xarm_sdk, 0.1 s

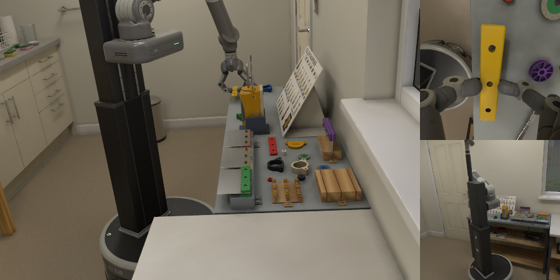R 159 513 805, 3 2 -100, 87 50 4, 21, tips 0 -23 157, 30 108 169, 0 21 159, -30 107 170. Base. Camera 1304 -1263 1457, -55 74 -39, 82 56 -10
arm.set_servo_cartesian([159.1, 512.9, 805.1, 177.9, -0.1, 119.7])
arm.set_gripper_position(116)
arm.move_thumb(0.0, -23.2, 156.9)
arm.move_index(30.3, 107.8, 168.8)
arm.move_middle(0.0, 20.9, 159.5)
arm.move_ring(-30.3, 107.3, 170.3)
base.move(0.0, 0.0, 0.0)

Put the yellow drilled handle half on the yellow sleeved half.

arm.set_servo_cartesian([166.5, 489.2, 847.5, 178.0, 0.1, 119.7])
arm.set_gripper_position(33)
arm.move_thumb(0.0, -3.4, 145.3)
arm.move_index(30.3, 100.7, 172.9)
arm.move_middle(0.0, -12.1, 138.0)
arm.move_ring(-30.3, 101.8, 173.2)
